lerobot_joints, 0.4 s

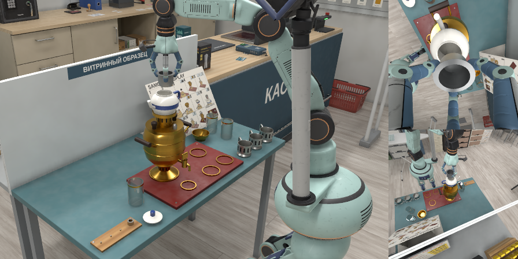R joints -29 17 65 -7 90 77, 460 226 418, 3 -4 -100, 67 -74 5, 51, tips 0 -33 146, 30 17 146, -29 17 146. Torso joints 239. Base. Camera -483 1224 879, 56 -70 -44, -77 -64 3
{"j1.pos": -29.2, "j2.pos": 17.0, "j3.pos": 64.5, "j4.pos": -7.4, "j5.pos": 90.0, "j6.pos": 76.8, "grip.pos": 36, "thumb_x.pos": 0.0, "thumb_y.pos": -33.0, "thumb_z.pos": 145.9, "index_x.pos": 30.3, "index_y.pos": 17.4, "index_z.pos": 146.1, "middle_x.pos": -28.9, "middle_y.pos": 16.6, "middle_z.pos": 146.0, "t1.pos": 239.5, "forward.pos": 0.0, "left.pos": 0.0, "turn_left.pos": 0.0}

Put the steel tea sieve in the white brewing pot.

{"j1.pos": -30.2, "j2.pos": 17.5, "j3.pos": 65.6, "j4.pos": -7.2, "j5.pos": 88.4, "j6.pos": 78.0, "grip.pos": 26, "thumb_x.pos": 0.0, "thumb_y.pos": -28.1, "thumb_z.pos": 144.6, "index_x.pos": 22.4, "index_y.pos": 13.2, "index_z.pos": 143.9, "middle_x.pos": -21.6, "middle_y.pos": 12.9, "middle_z.pos": 144.0, "t1.pos": 239.5, "forward.pos": 0.0, "left.pos": -0.1, "turn_left.pos": 0.0}
